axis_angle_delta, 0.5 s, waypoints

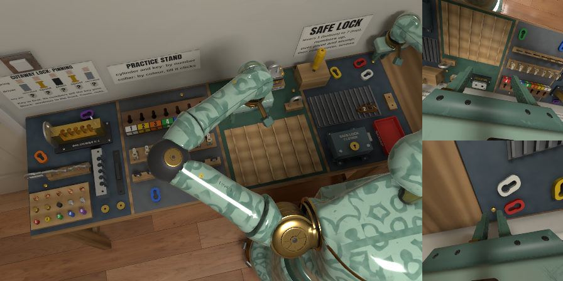R 638 -340 45, 12 -2 -99, 0 100 -2, 19. L 419 234 248, 1 -1 -100, -1 100 -1, 84. Base. Camera -15 434 1258, 35 -7 -93, -21 -98 0

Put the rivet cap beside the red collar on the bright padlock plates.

right position: 0.6 0.1 -3.3; rotation: -0.17 -0.98 -0.01 0.8
left position: 0.0 0.0 0.0; rotation: 0.29 0.95 -0.13 0.3
base: 0.0 0.0 0.0
